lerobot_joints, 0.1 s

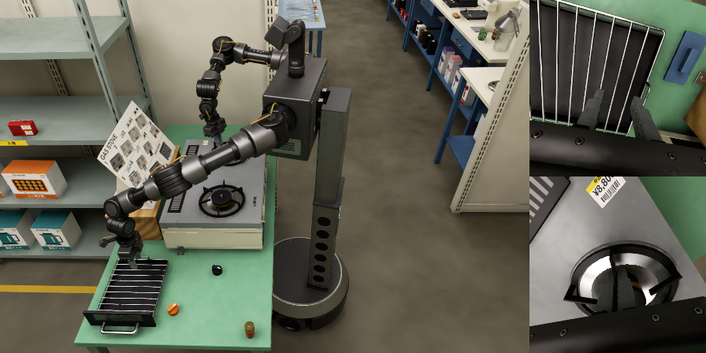R joints 98 3 -109 104 -66 12 26, 418 -17 1054, -16 4 -99, -27 -96 0, 3. L joints 82 50 -123 49 -56 20 111, 531 612 925, 0 0 -100, 25 -97 0, 40. Torso joints 887. Base. Camera -246 1326 2120, 24 -72 -65, -96 -29 -4
{"right_j1.pos": 98.1, "right_j2.pos": 3.3, "right_j3.pos": -109.5, "right_j4.pos": 103.7, "right_j5.pos": -65.6, "right_j6.pos": 11.9, "right_j7.pos": 25.8, "right_grip.pos": 3, "left_j1.pos": 81.9, "left_j2.pos": 50.1, "left_j3.pos": -122.5, "left_j4.pos": 49.0, "left_j5.pos": -55.6, "left_j6.pos": 19.8, "left_j7.pos": 111.3, "left_grip.pos": 36, "t1.pos": 887.0, "forward.pos": 0.0, "left.pos": 0.0, "turn_left.pos": 0.0}

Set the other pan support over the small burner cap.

{"right_j1.pos": 98.1, "right_j2.pos": 3.2, "right_j3.pos": -109.5, "right_j4.pos": 103.6, "right_j5.pos": -65.6, "right_j6.pos": 11.9, "right_j7.pos": 25.8, "right_grip.pos": 21, "left_j1.pos": 81.8, "left_j2.pos": 50.1, "left_j3.pos": -122.5, "left_j4.pos": 48.8, "left_j5.pos": -55.5, "left_j6.pos": 19.9, "left_j7.pos": 111.2, "left_grip.pos": 36, "t1.pos": 887.1, "forward.pos": 0.0, "left.pos": 0.0, "turn_left.pos": 0.0}
